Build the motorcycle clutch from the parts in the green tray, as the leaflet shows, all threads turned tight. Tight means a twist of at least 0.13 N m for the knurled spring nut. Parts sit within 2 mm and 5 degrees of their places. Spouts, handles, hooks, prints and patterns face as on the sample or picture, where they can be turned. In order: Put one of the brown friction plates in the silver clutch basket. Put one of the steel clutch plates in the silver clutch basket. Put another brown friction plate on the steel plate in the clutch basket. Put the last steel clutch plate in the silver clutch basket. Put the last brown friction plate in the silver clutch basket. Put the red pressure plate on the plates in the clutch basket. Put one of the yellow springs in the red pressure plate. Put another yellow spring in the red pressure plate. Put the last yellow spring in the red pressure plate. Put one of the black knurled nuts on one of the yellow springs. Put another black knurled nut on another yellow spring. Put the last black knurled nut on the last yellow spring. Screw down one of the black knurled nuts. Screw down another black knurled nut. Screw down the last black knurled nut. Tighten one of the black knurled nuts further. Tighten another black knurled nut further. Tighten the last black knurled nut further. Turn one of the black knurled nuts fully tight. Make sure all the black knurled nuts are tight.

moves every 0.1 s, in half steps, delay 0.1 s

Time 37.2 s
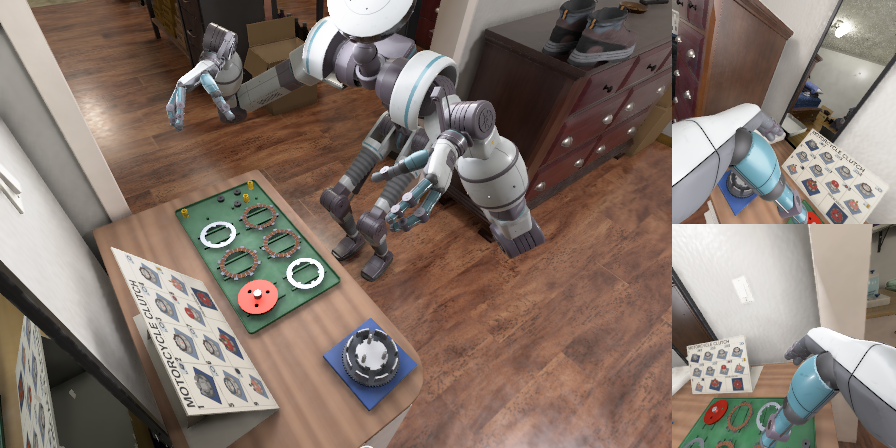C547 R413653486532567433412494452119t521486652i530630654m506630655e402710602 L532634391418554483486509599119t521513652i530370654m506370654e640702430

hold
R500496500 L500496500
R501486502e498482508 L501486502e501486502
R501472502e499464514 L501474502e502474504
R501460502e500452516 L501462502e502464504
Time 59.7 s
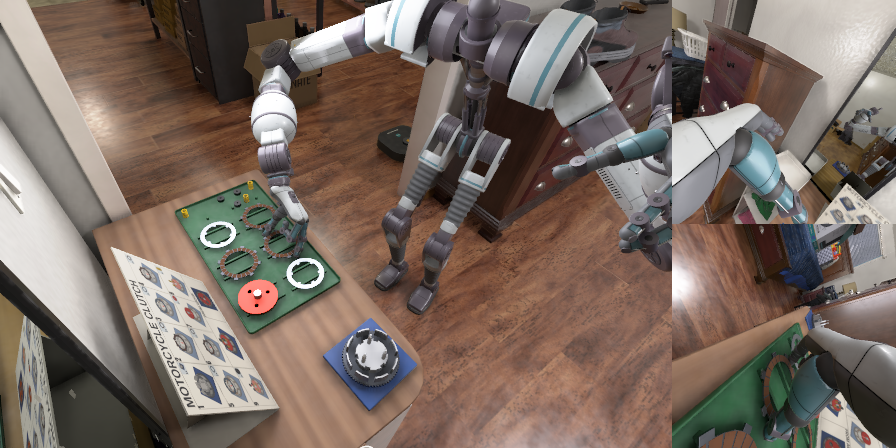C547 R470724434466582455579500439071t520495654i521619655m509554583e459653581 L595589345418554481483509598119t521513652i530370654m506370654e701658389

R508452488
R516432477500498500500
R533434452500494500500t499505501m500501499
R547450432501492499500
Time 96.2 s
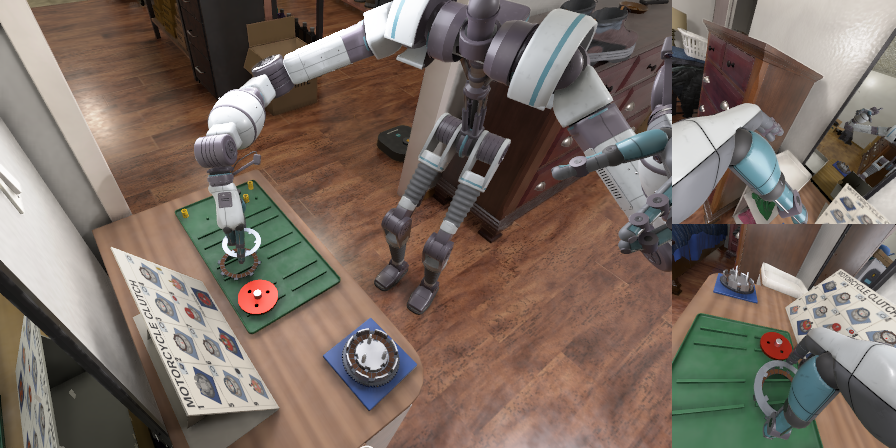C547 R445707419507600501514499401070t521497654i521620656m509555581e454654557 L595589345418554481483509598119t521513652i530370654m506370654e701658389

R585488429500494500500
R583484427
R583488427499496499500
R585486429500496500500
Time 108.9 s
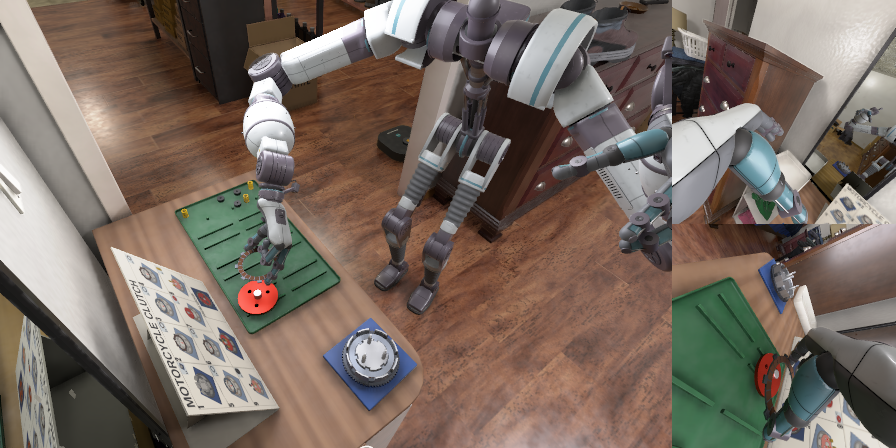C547 R461706400450580467555499416072t521494653i521619655m508555582e453652550 L595589345418554481483509598119t521513652i530370654m506370654e701658389

R582482437499482499500
R581484439500482500500
R581484439500480500500
R581482439499480499500e510498425
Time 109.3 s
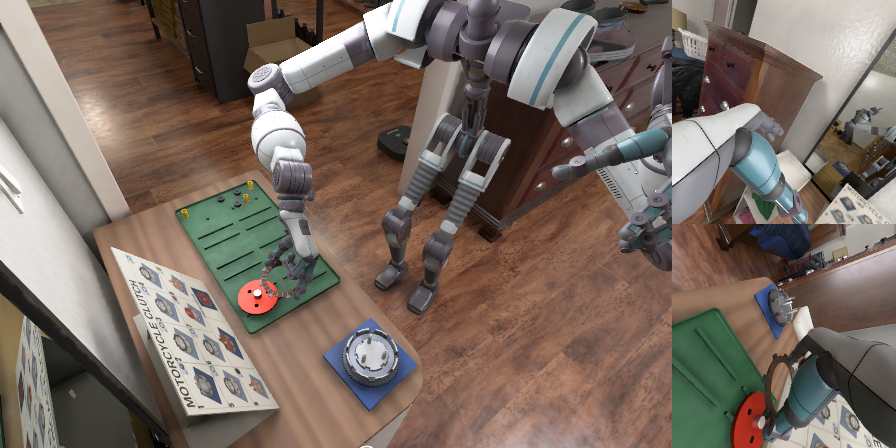C547 R478703387455580461565500424072t521494653i521619655m508555582e455655535 L595589345418554481483509598119t521513652i530370654m506370654e701658389

R581482439500482497500e511496423
R582482437500482500500e515496422
R582484437500482500500
R581488439500482500500
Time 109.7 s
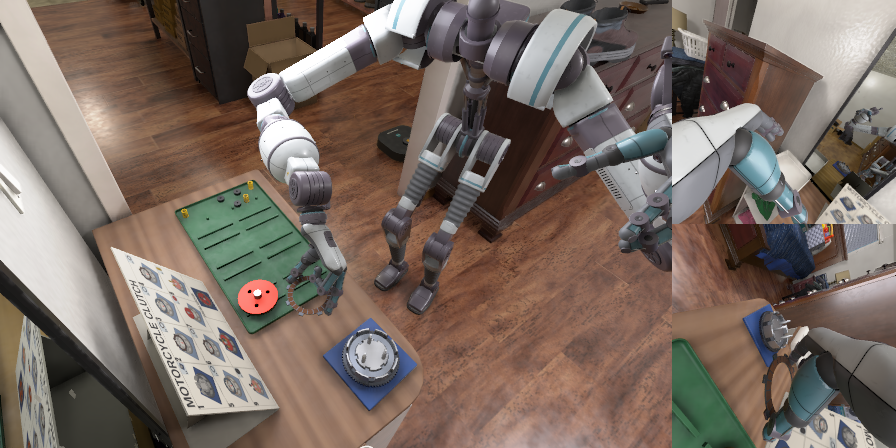C547 R496699373461580455575500434072t521494653i521619655m508555582e458654519 L595589345418554480482509598119t521513652i530370654m506370654e701658389

R581490439500482500500
R582496437499482499500
R582498437499482499500
R580504440500484500500
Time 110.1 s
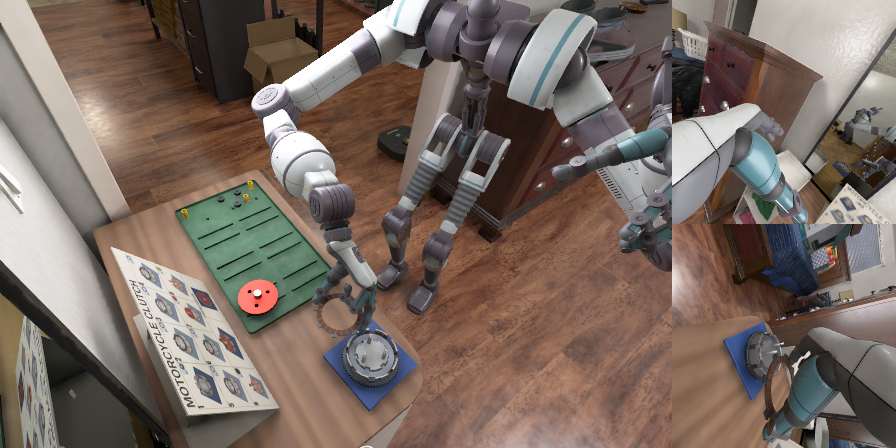C547 R514697359467580450583500445072t521494653i521619655m508555582e464654502 L595589345418554481482509598119t521513652i530370654m506370654e701658389

R577512443500488500500e541500429
R560526455500492500500
R534534475
R512530492499498499500
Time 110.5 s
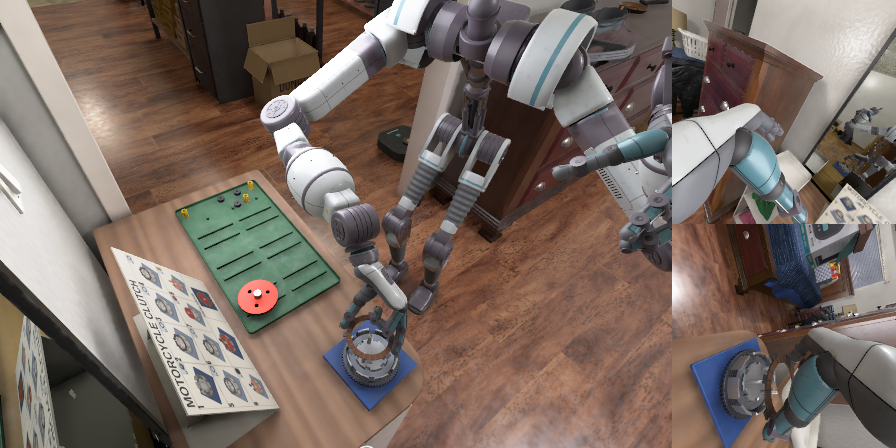C547 R531701346472580447588500453072t521494653i521619655m508555582e473656486 L595589345418554481482509598119t521513652i530370654m506370654e701658389

R501514499
R500502500
hold
hold
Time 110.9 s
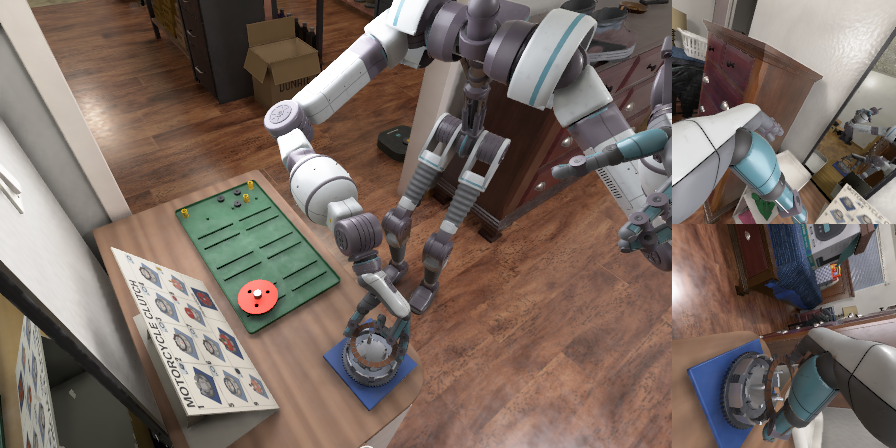C547 R531704346473580447588499453072t521494653i521619655m508555582e474657486 L595589345418554481483509598119t521513652i530370654m506370654e701658389

hold
R499518501
R499534501
R500536503
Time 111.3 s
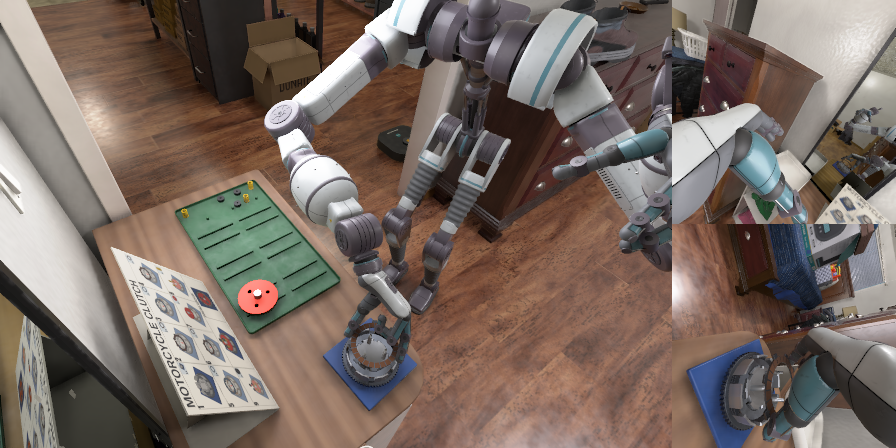C547 R532705346473580447588499453072t521494653i521619655m508555582e474657486 L595589345418554481483509598119t521513652i530370654m506370654e701658389

R500524500
hold
hold
hold
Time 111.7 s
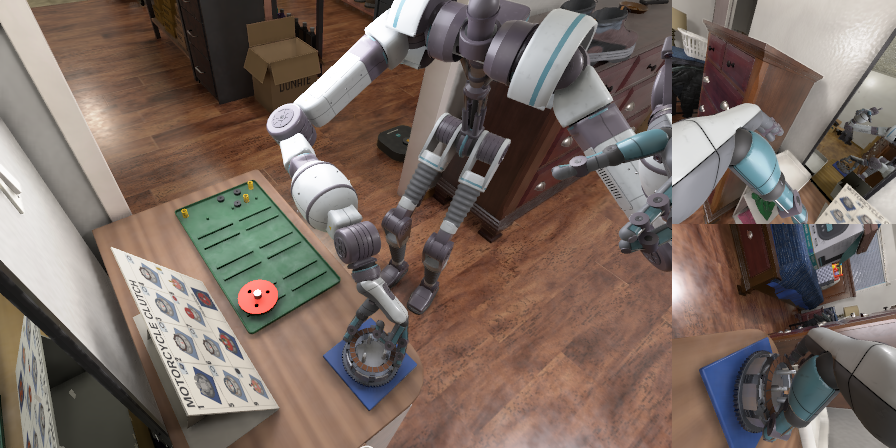C547 R532711346473580447589499453072t521494653i521619655m508555582e475660487 L595589345418554481483509598119t521513652i530370654m506370654e701658389

hold
Rt500504501i501496501
R500502500t500501500i500499500
Rt500499500i500501500
R500500500
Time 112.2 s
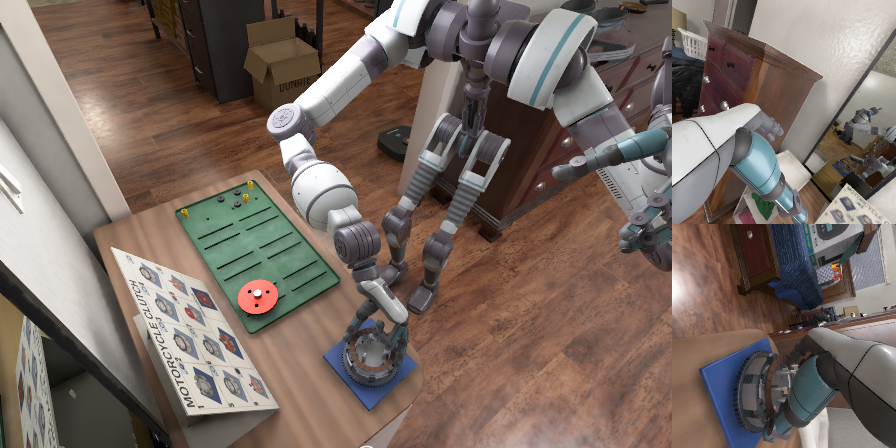C547 R532711346473580447588499453073t521493653i521620655m508555582e475660487 L595589345418554481483509598119t521513652i530370654m506370654e701658389

Rt500499500i500501500
Rt500499500i500501500
Rt500497500i500504500m500500504
Rt501499500m500500507
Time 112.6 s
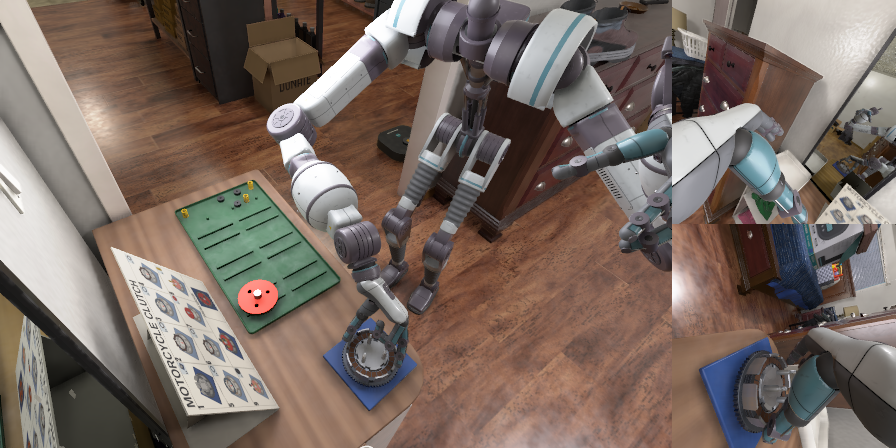C547 R532711346473580447588499453076t521492653i521621654m508555582e475660487 L595589345418554481483509598119t521513652i530370654m506370654e701658389

Rm500500507
Rm500500506
Rm500500504
Rm500500503
